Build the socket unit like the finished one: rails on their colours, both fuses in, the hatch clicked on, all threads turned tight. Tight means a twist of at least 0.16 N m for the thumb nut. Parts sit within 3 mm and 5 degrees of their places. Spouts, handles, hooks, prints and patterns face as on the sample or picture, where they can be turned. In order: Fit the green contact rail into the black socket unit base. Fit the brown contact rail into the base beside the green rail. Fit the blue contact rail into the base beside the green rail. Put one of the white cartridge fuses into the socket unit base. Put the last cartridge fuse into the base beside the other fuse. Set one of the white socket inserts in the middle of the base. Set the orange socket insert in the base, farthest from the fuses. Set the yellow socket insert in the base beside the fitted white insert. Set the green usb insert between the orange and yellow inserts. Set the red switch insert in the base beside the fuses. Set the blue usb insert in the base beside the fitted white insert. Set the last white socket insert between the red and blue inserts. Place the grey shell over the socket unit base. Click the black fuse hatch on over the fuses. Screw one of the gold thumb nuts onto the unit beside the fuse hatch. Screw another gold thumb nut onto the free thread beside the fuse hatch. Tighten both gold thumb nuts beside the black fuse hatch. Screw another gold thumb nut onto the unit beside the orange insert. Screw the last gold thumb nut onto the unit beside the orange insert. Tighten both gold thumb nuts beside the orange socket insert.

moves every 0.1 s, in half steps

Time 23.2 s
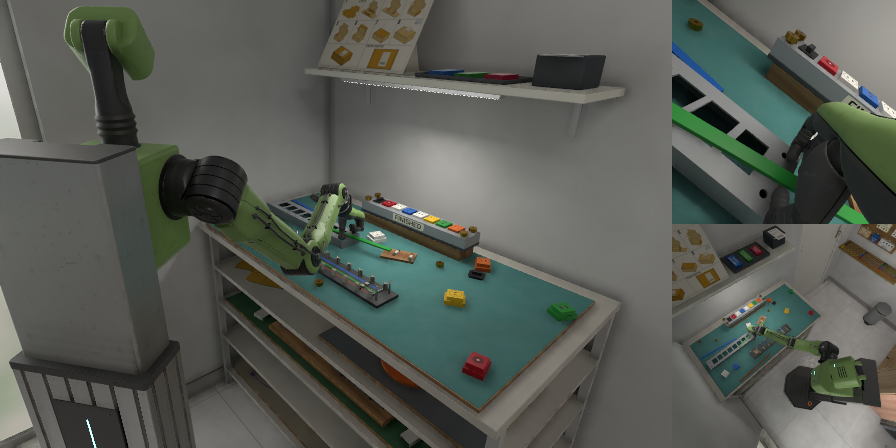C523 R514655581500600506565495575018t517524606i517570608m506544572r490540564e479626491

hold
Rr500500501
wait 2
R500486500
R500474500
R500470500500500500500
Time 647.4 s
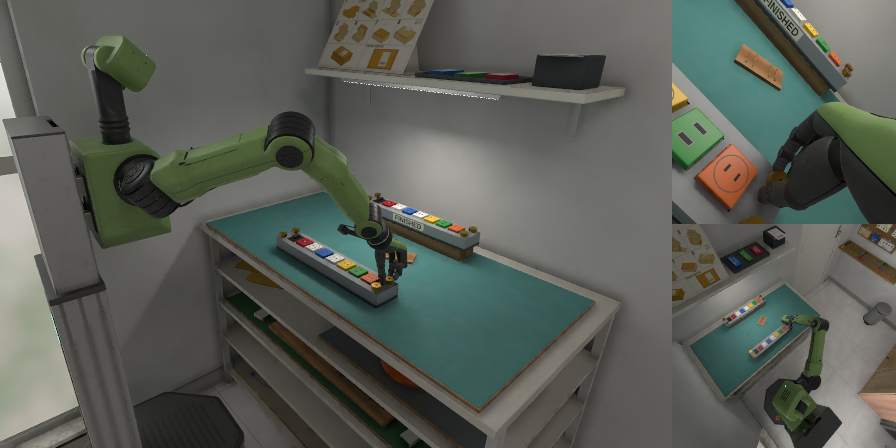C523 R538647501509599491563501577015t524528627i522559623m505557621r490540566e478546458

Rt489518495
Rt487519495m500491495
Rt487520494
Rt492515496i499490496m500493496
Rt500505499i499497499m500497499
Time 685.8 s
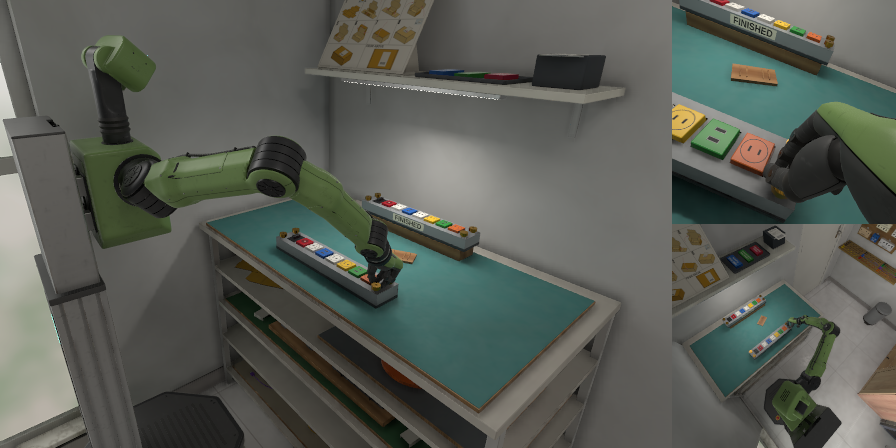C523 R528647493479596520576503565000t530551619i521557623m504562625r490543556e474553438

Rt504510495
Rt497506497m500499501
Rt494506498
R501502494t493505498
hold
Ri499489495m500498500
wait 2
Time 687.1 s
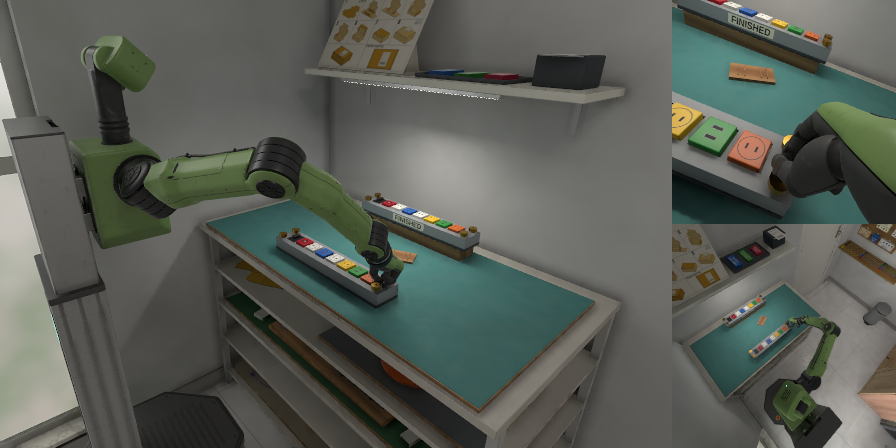C523 R528647492479596520576503564000t526560615i520568623m504569624r490543556e473553437

R498500502i502503499m500500502
Rm500494502
Rm501492501
Rm501492501
Rm500494501
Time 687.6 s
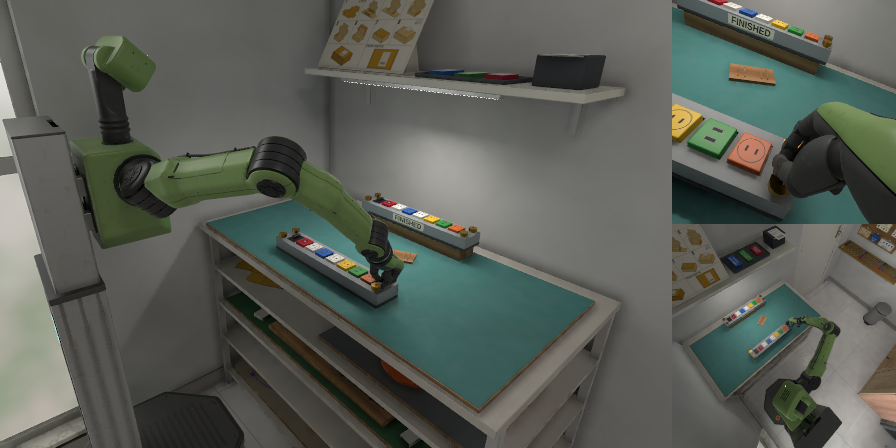C523 R529647492480596520576503564000t526560615i521570622m505562626r490543556e474553438

Rm500498501
R496504499m499503500
R496502499500498500500m498507499
R498488500502490500500m498508498
R498472502504482497500m498508498
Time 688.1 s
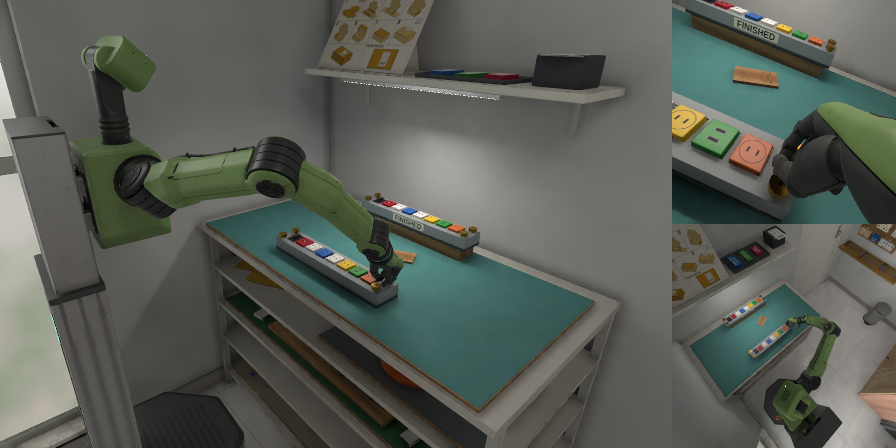C523 R528645492479596520573502568000t526560615i521570622m503568625r490543556e473553437

R498476502504486497500i500499502m500502500
R498490500i500496502m501498501
Rm501496501
Ri500498501
Rt494482507i501500502m502500500r500498507
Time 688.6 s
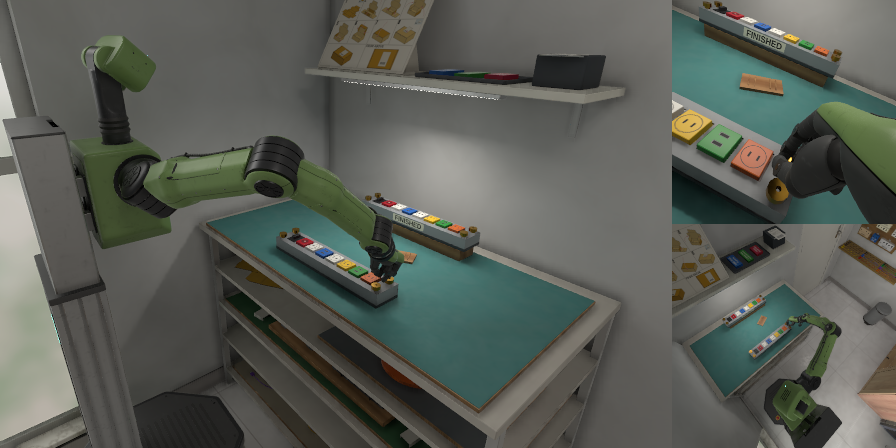C523 R528642493479596520570500571000t526558616i521568624m504566625r490543556e473553436

Rt489468509i501500501m502502500
Rt490469508i502500501m502502500
Ri502500500r500499505
hold
hold
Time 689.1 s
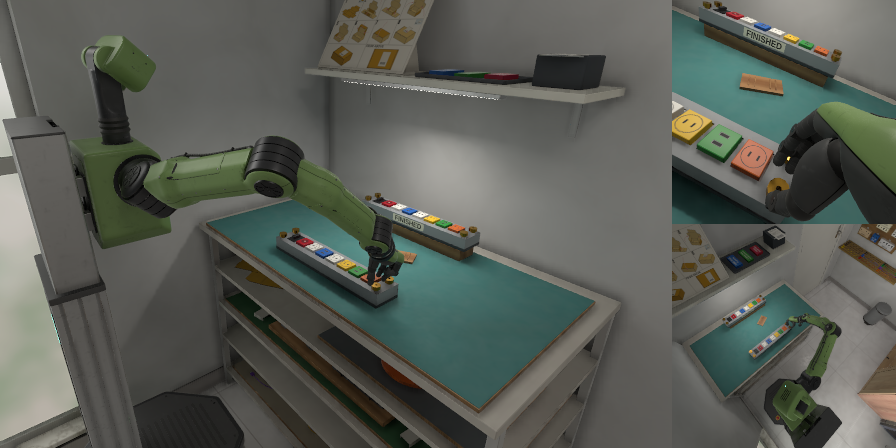C523 R528642493479596520570500571028t515525625i524568626m506568625r490540566e473553436

hold
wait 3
R500476500505496505500t500493500i500507500m500507500
R502450500510492508500t500485500i500515500m500515500
R504426499512488512500t500485500i500515500m500515500
R502414500510486512500
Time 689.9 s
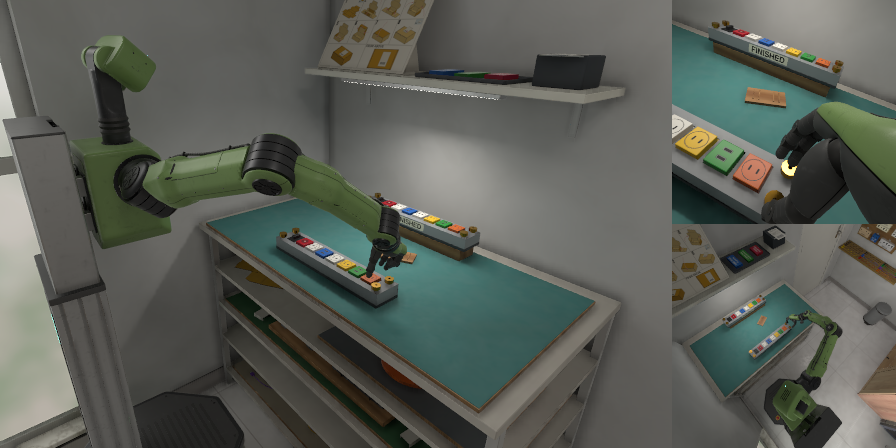C523 R528633493473593524566500575053t515513625i524581626m506581626r490540566e472551435

R500422500508488511500
R500442500506494509500
R500468500
R500492500500498502500
R500500500
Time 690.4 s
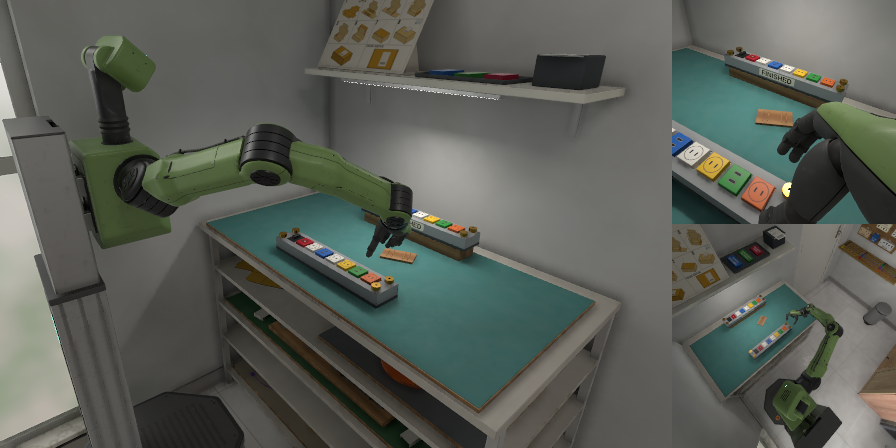C523 R528620493466590526562500579061t515509625i524584626m506585625r490540566e471547436

hold
hold
hold
hold
hold
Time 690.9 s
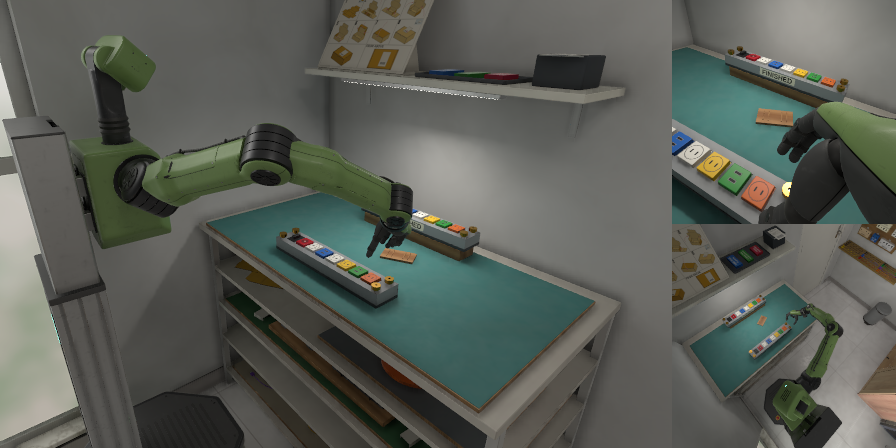C523 R528620493466590526561500579061t515509625i524584626m506585625r490540566e471547436

hold
hold
hold
hold
hold
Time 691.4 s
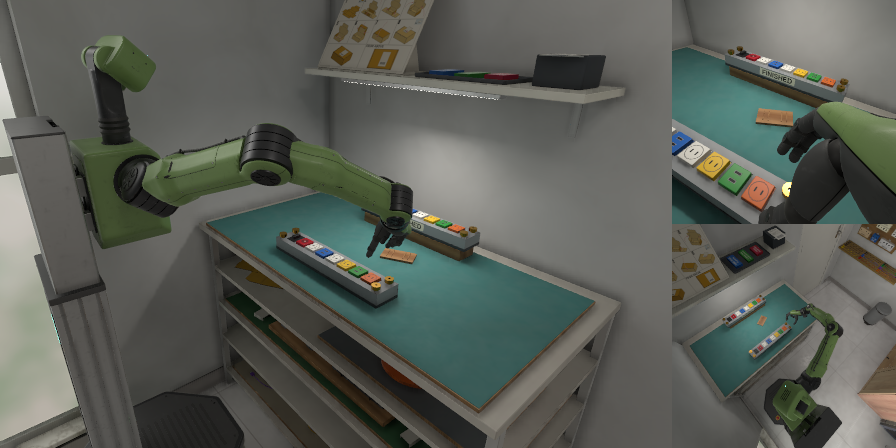C523 R528620493466590526561500579061t515509625i524584626m506585625r490540566e471547436

done
